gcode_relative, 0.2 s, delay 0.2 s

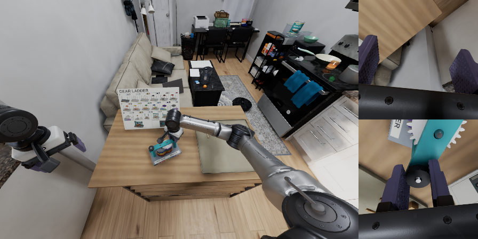R 526 -267 134, 0 1 -100, 94 33 0, 28. L 585 137 376, 0 0 -100, 0 100 0, 94. Base. Head -40 50. Camera 219 -49 752, 49 -41 -77, -64 -77 0

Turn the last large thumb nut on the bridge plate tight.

T1 G91 G1 X0.0 Y0.0 Z0.0 A-0.1 B0.1 C-22.4 S0.1
